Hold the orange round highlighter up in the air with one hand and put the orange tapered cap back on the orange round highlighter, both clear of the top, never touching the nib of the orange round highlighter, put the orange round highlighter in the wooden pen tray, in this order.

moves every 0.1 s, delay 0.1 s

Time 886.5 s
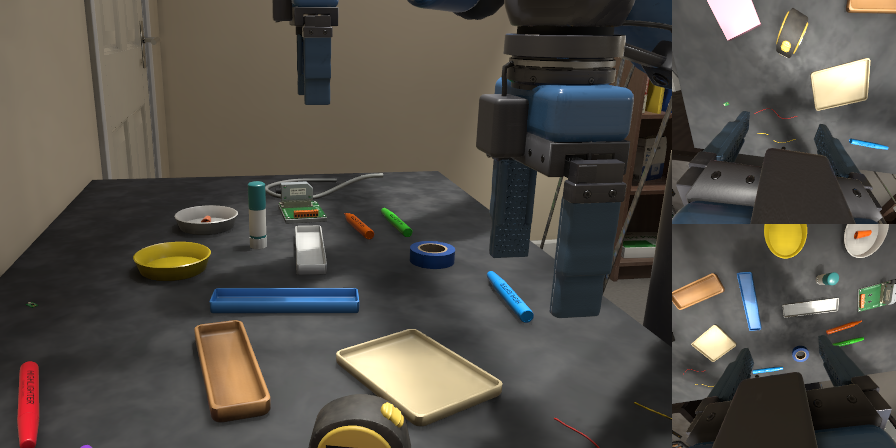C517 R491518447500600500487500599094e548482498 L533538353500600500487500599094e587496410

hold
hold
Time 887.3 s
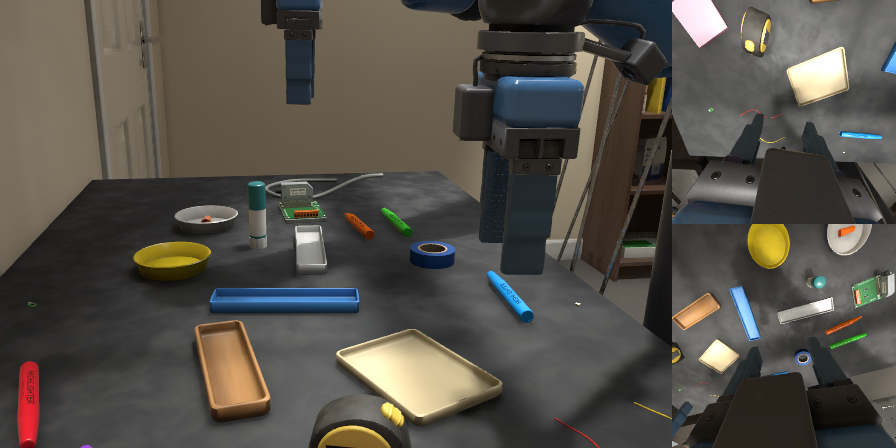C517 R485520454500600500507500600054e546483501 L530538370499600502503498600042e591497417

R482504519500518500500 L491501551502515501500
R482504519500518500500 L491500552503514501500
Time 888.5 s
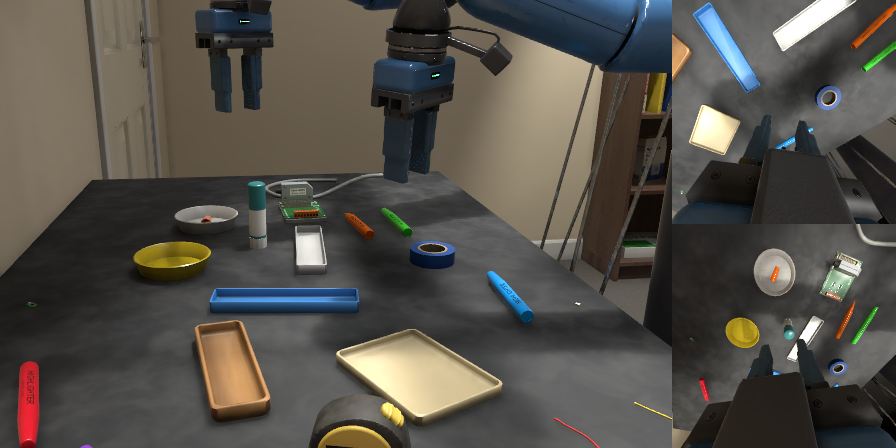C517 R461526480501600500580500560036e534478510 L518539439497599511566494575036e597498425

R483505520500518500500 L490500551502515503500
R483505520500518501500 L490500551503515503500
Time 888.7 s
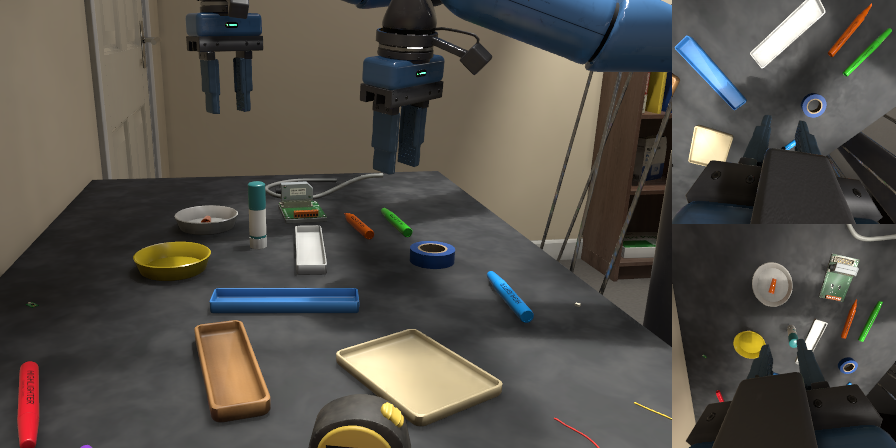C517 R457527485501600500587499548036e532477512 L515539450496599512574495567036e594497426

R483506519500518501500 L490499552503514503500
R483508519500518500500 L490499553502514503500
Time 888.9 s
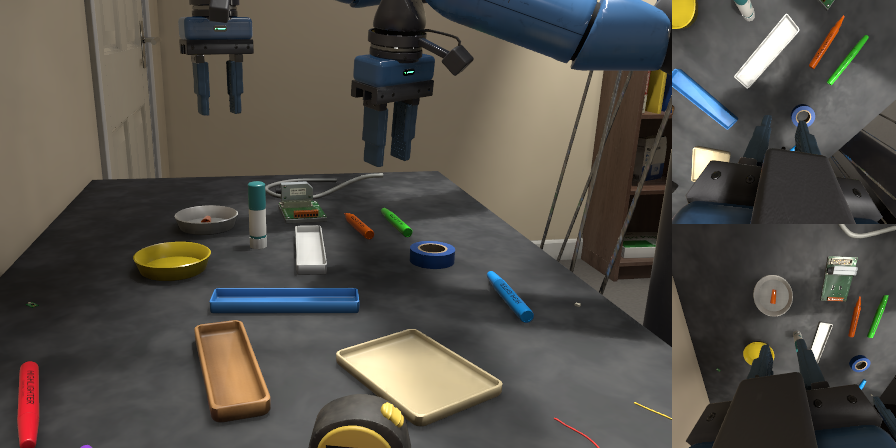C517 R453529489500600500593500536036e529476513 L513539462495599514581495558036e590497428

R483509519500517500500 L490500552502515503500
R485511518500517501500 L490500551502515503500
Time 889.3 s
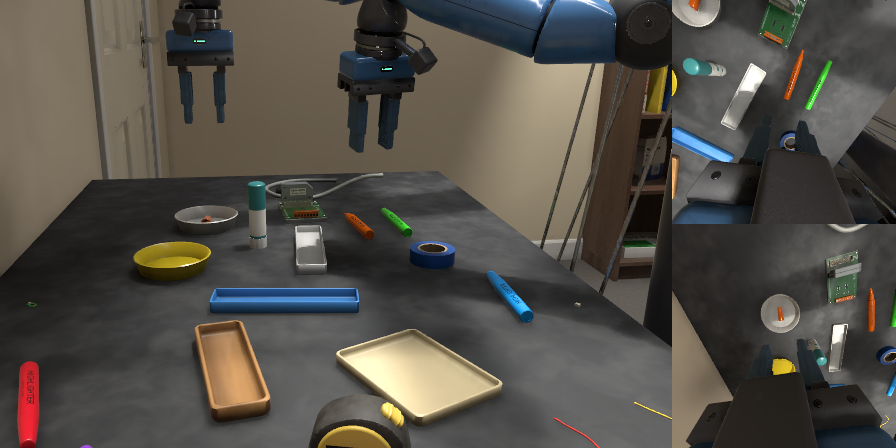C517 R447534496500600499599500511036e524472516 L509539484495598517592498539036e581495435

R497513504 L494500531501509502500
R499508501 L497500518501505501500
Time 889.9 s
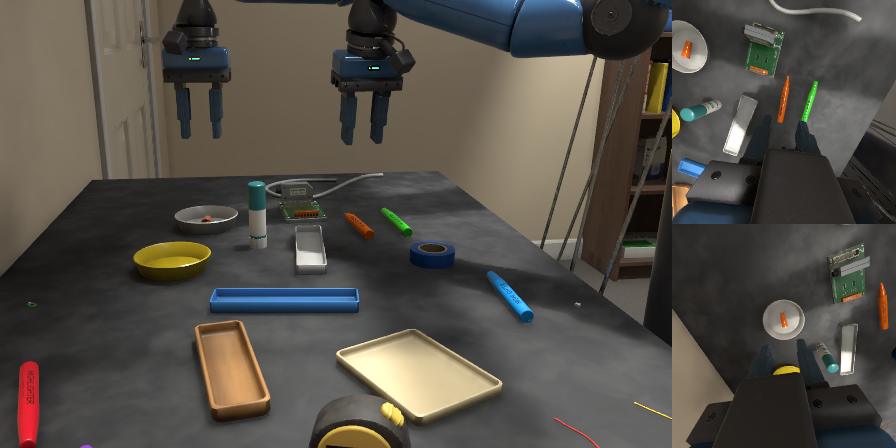C517 R446539497500600499600500506036e523471516 L507539493494598519595500530036e577493439

hold
R500500500
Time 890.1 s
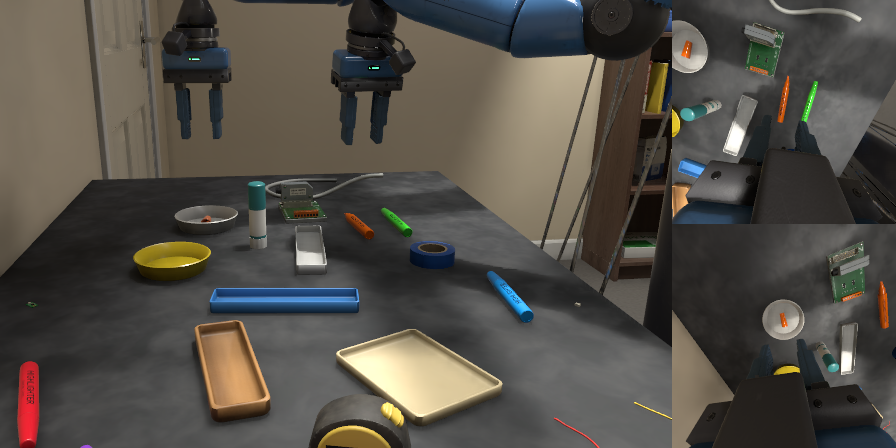C517 R446539497500600499600500505036e523470516 L507539493494598519595500530036e577494439

R501504500e501505500 L500504500e500504500
R501510500e501512500 L500511500e500511500
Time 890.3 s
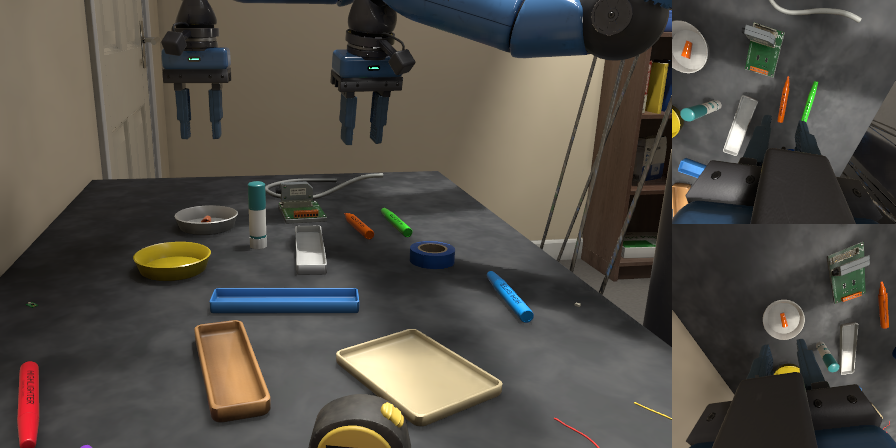C517 R446540497500600499600500505036e523471516 L507540493494598519595500530036e577494439

R500517500e500518500 L501517500e500518500
R500523500e500520499 L500523500e501521500
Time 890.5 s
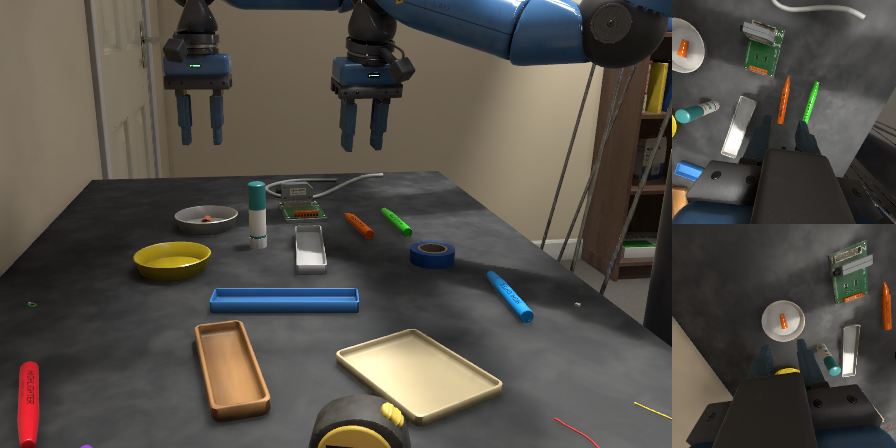C517 R446543497500600499600500505036e523475516 L507544493494598519595500530036e577498439

R500526500e500520499 L500526500e501521499
R500523500e500520499 L500523500e500520500
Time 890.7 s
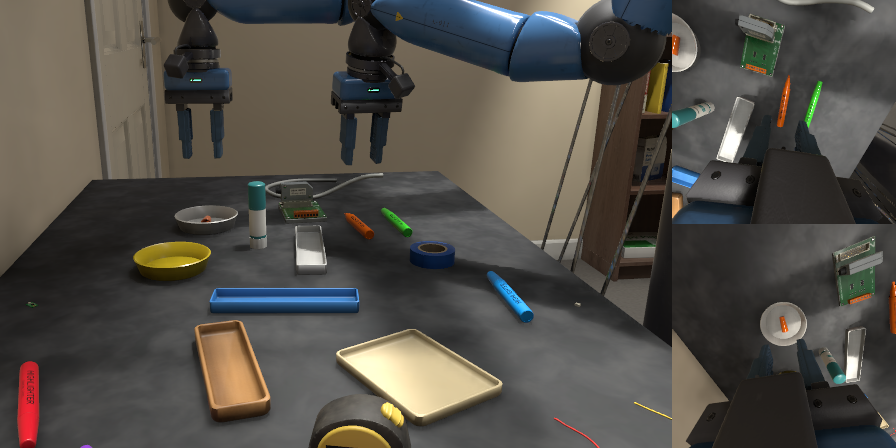C517 R446550497501600499600499505036e523480516 L507550493494598519595500530036e577503439

R500520500e500520500 L500520500e500520500
R500518500e500520500 L500518500e500520500
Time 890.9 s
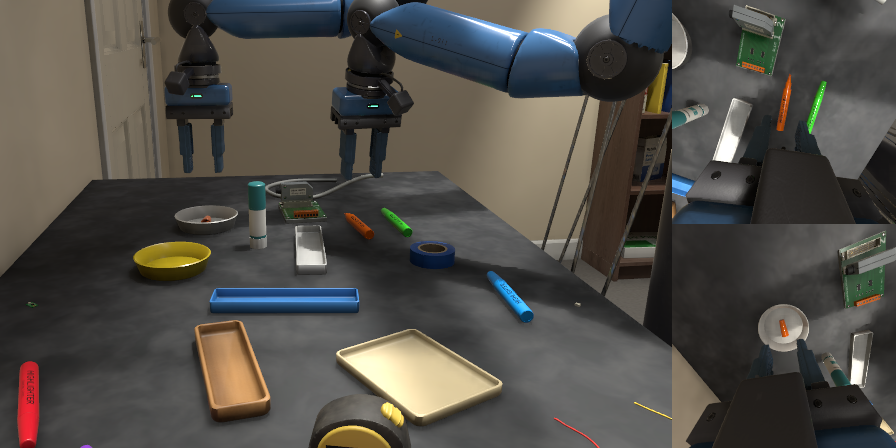C517 R446554497501600499600500505036e523484516 L507555493494598519595500530036e577507439

R500518500e501521500 L500518500e500520500
R500520500e500521500 L500520500e500521500
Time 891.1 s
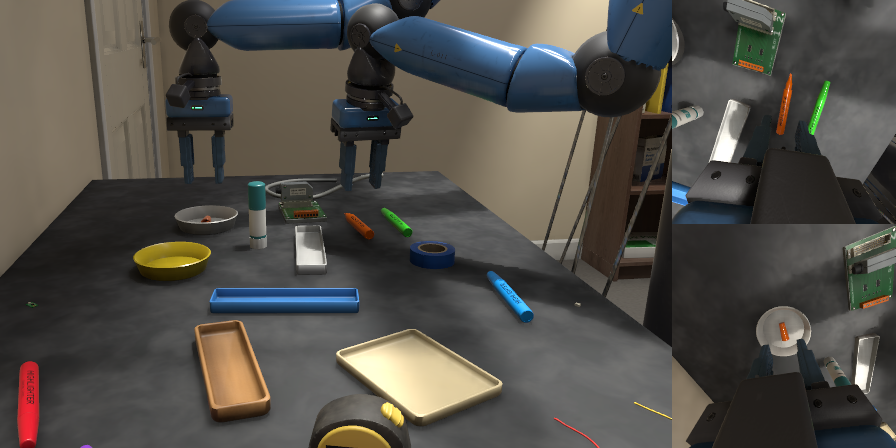C517 R446558497500600499600500505036e523489516 L507559493494598519595500530036e577512439

R500521500e500521500 L500521500e500521500
R500517500e501522500 L500517500e500521500
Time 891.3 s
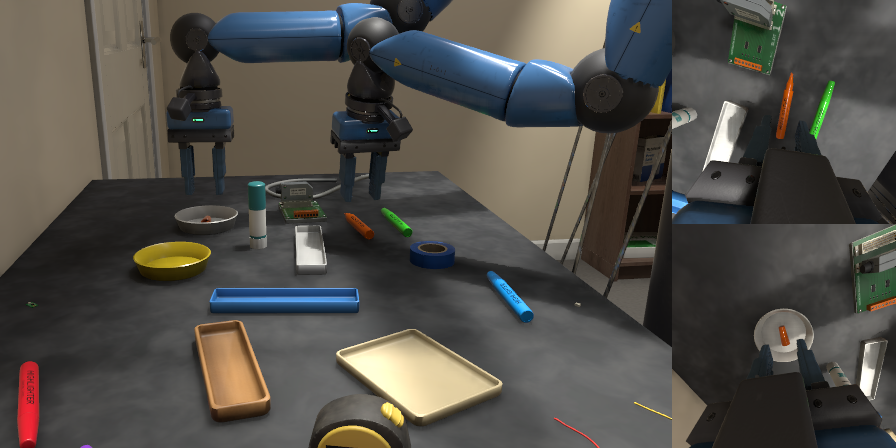C517 R446563497500600499600500505036e523493516 L507564493494598519595500530036e577517439

R500509500e501517500 L500509500e500516500
hold
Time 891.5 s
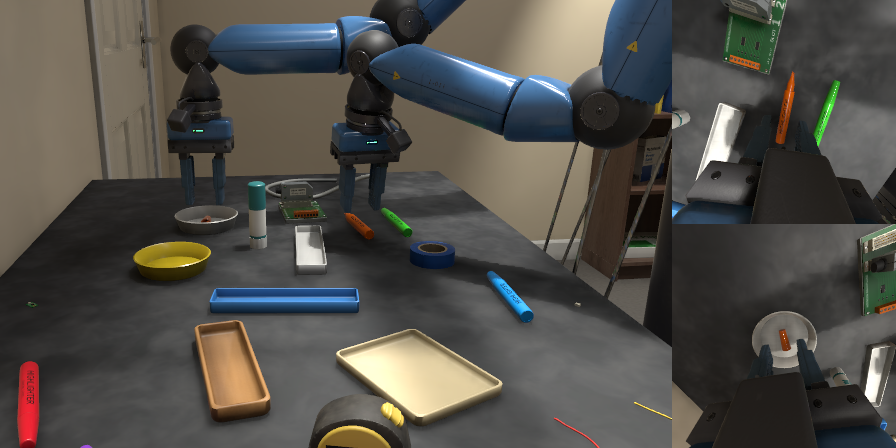C517 R446566497500600499600500505036e523498516 L507566493494598519595500530036e577520439

hold
hold
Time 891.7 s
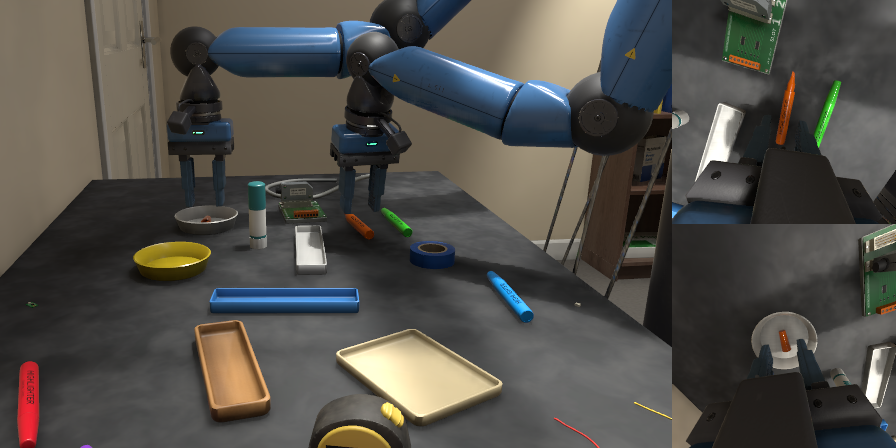C517 R446565497500600499600500505036e523498516 L507566493494598519595500530036e577521439

hold
hold
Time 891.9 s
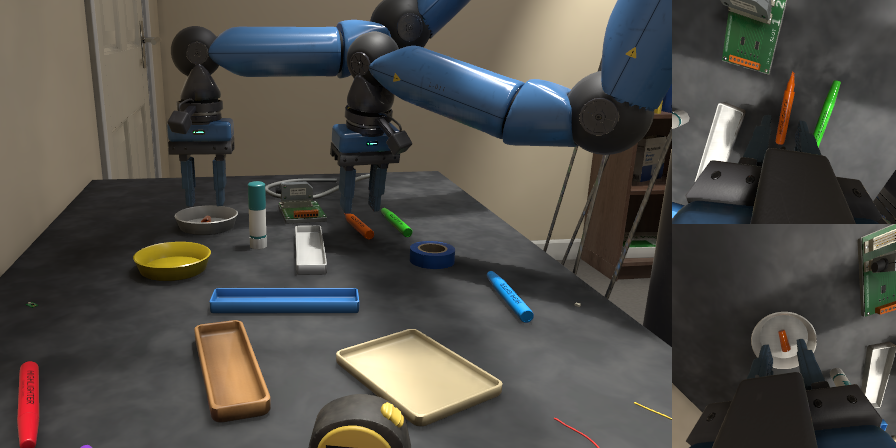C517 R446565497500600499600500505036e523498516 L507566493494598519595500530036e577520439

R500503500501499500500 L501503500
R501506500 L501506501
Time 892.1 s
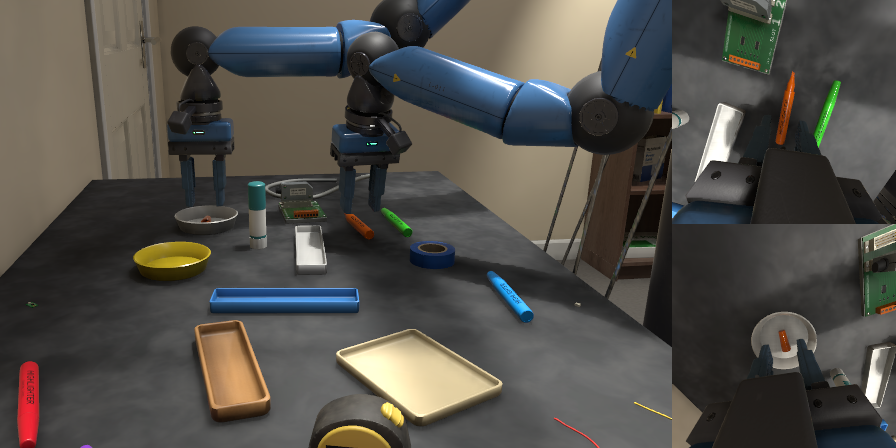C517 R446566497500600500600500506036e523497516 L507566493494598519595500530036e577520439

R501510500500498501500 L501510501
R501514501500497501500 L501513501
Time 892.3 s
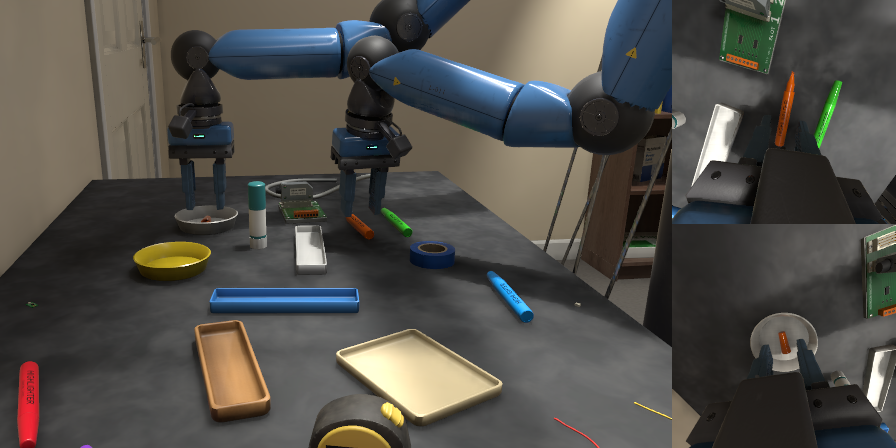C517 R446568497500600500600500507036e523498516 L508569494494598519595500530036e578521439

R501513501 L501513500
R500510500 L501511500
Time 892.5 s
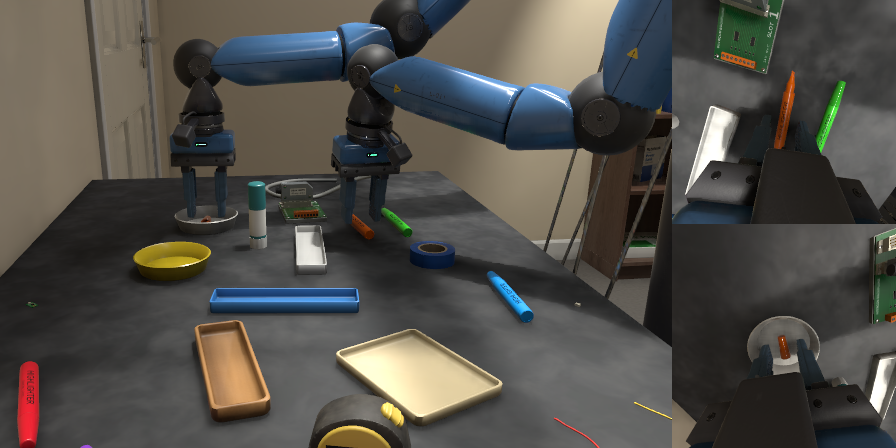C517 R446571497500600500600500509036e523497516 L508572494494598519595500530036e578521439

R500507500 L501507500
R500504500 L500505500
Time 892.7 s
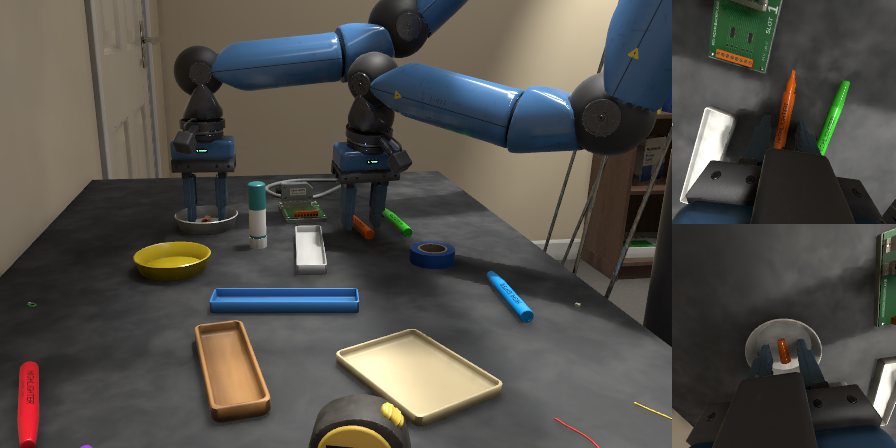C517 R446573497500600500600500509036e522497516 L508573494494598519595500530036e578521439

hold
R500500500
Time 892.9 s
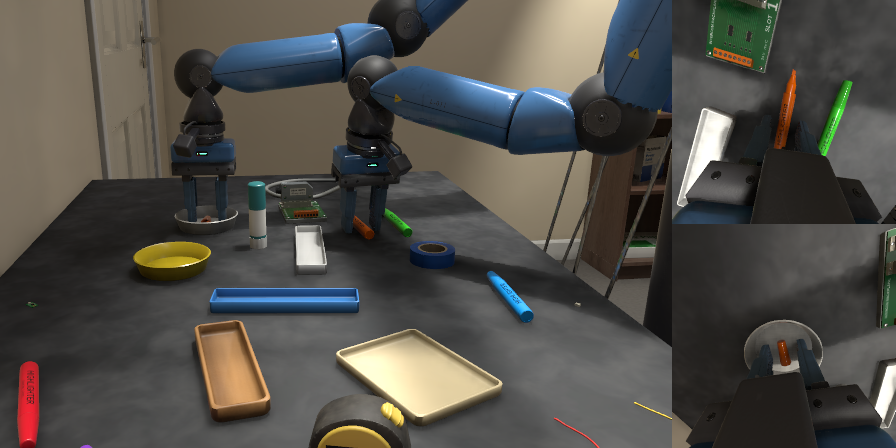C517 R446574497500600500600500509036e522497516 L508574494494598519595500530036e578521439

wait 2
R500500500500500500464 L501500500500499500464
hold
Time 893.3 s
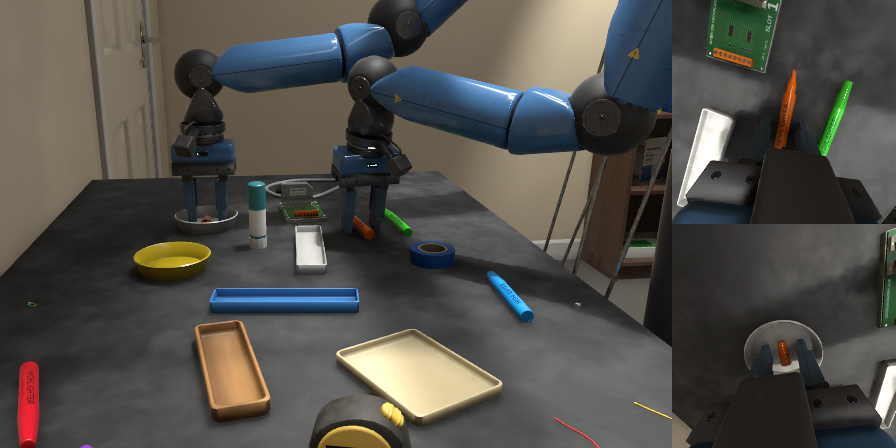C517 R446574497500600500600500509036e522497516 L508574494494598519595500530036e578521439

hold
hold
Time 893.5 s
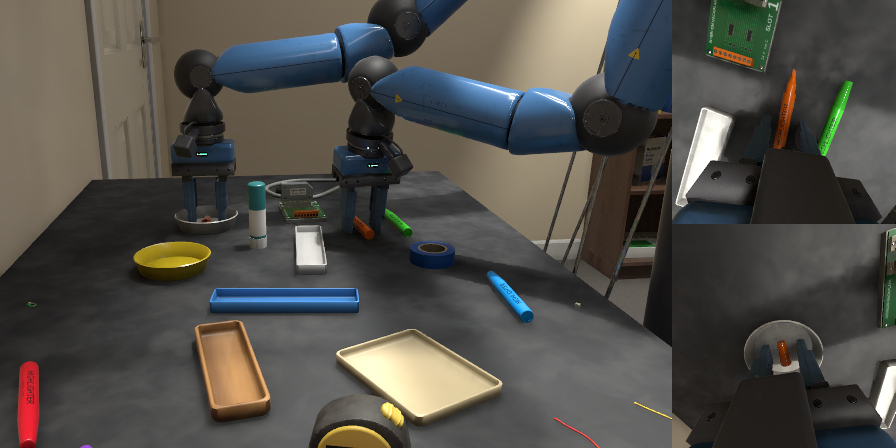C517 R446574497500600500600500509036e522497516 L508574494494598519595500531028e578521439

hold
hold
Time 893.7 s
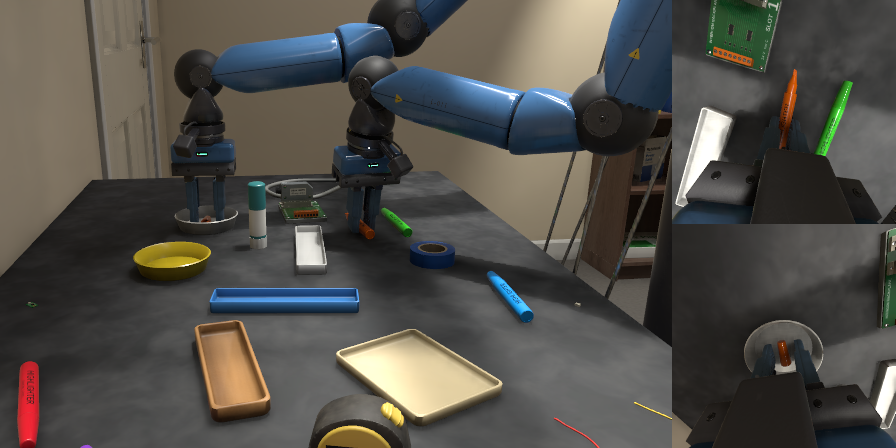C517 R446574497500600500600500509016e522497516 L508574494494598519595500531015e578521439

hold
hold
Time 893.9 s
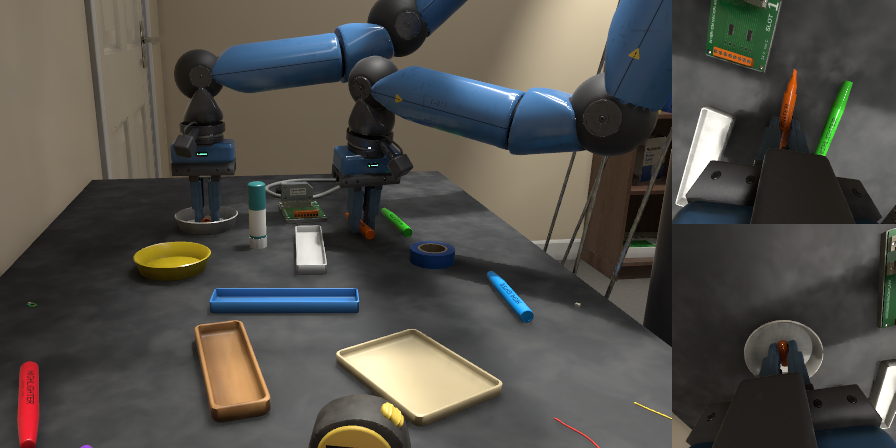C517 R446574497500600500600500509014e522497516 L508574494494598519595500531014e578521439

R500498500 L500498500
R500493500 L500493500
R501486499499498500500 L500487500501499500500
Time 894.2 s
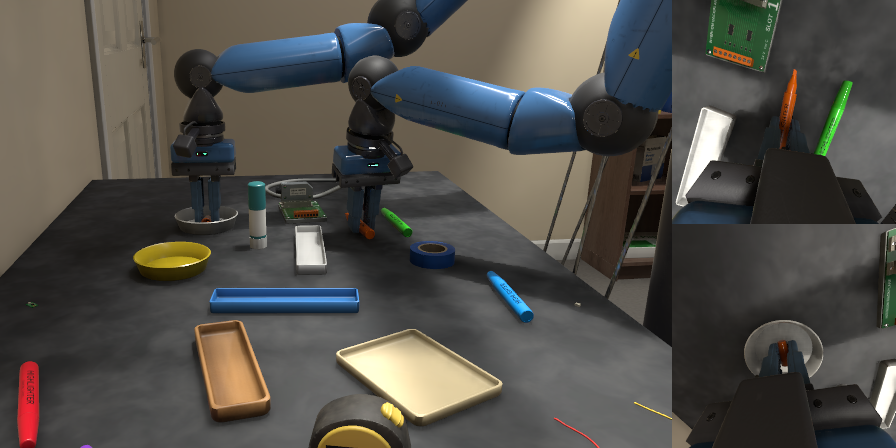C517 R446573497500600500600500509014e522497516 L508573494494598519595500531014e578521439

R503475497496491501500 L500478498504494499500
R507468495492483503500 L500470496507487497500
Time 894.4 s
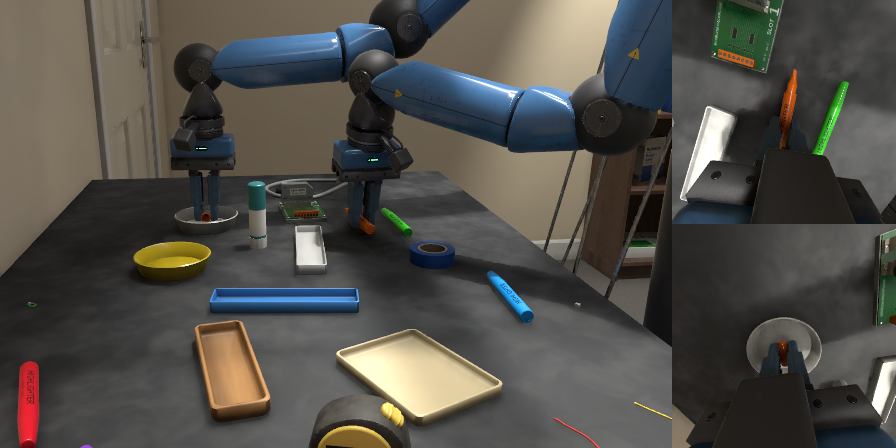C517 R446569497499600499599501512014e525499517 L508570494494598520594499533014e579521438

R513467490487473506500 L500467493511477495500
R519470485484465509500 L500469489515469492500
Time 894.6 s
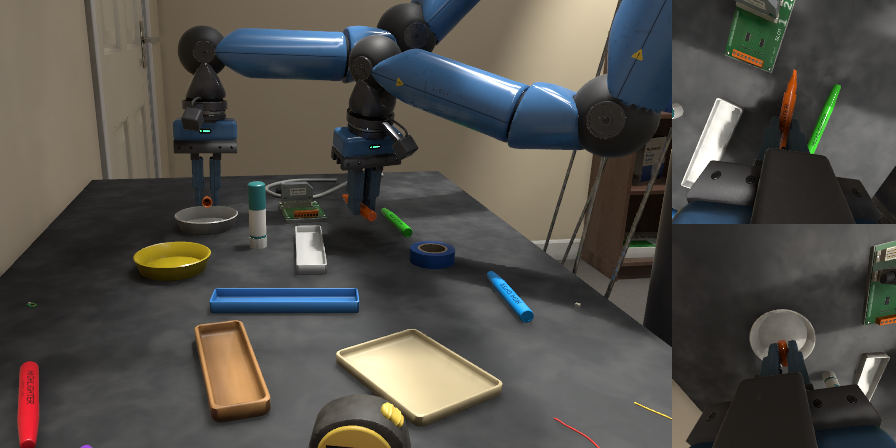C517 R448561496496600491596506527014e530504519 L508562492493596526589494545014e580522436

R523473482484462512500 L499472484517467490500
R526474481484462515500 L498474482518467488500
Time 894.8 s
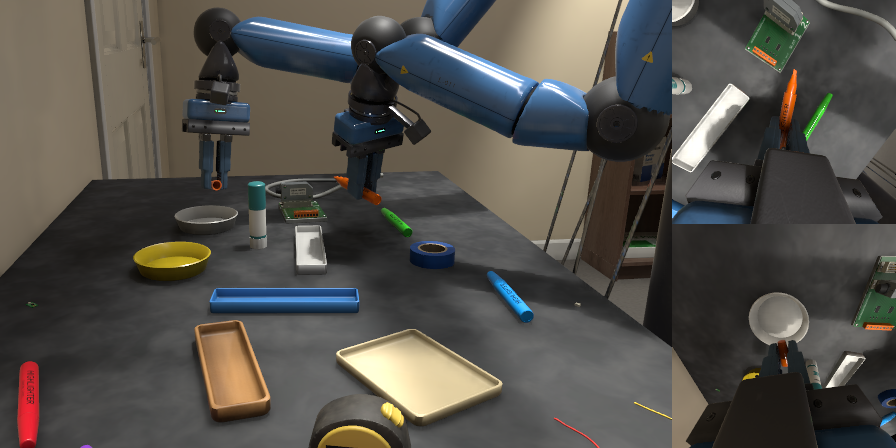C517 R452555492493597477584518551014e536509522 L508556489492593536575482564014e582522433

R527475481484463518500 L498475480518468486500
R527476481485464520500 L497475480518470484500
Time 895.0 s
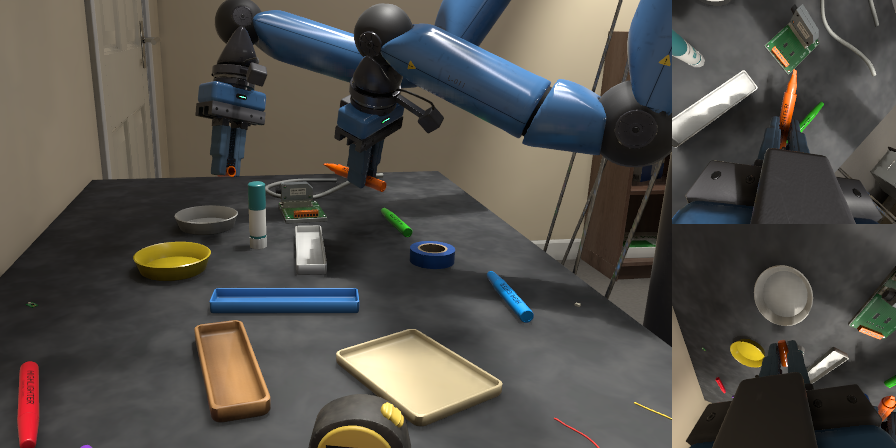C517 R458549488489592463563535569014e543514524 L507550485490588546554466577014e584523430

R527480484486467521500 L493477484517473484500
R526485487488472520500 L488482488515477485500
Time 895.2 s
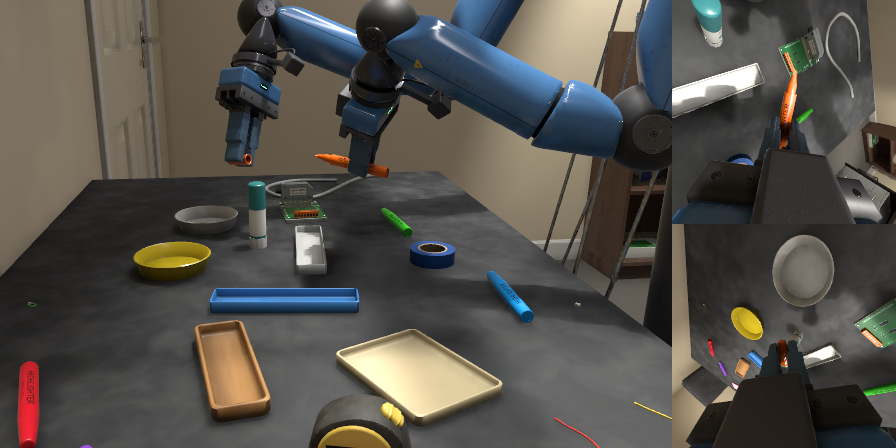C517 R464544484486586450536551578014e550517526 L506544481489582556531449580014e585523428

R522491491492483513500 L486490494510486490500
R516497495496493506500 L487496499504494496500
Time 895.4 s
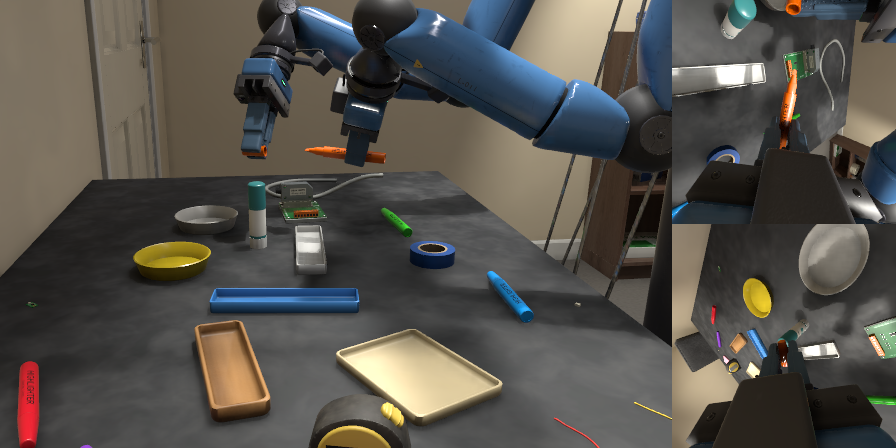C517 R470541482485579441514561578014e555519527 L504541479488577562513439578014e583523428

R508500498 L492499501
hold
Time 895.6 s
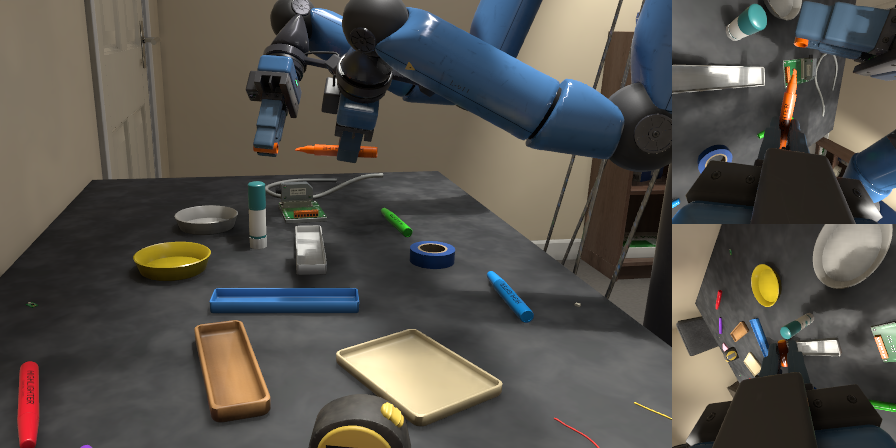C517 R473541481484578439510563577014e557520527 L501540479488576564509437577014e582523428

hold
hold
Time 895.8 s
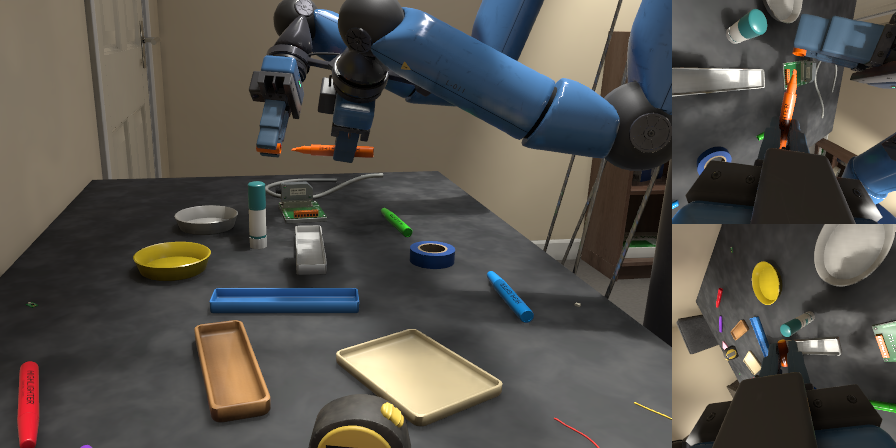C517 R473541481485578439510563577014e557520527 L501541479488576563509437577014e582523428

R504500499
R507500498500499499500
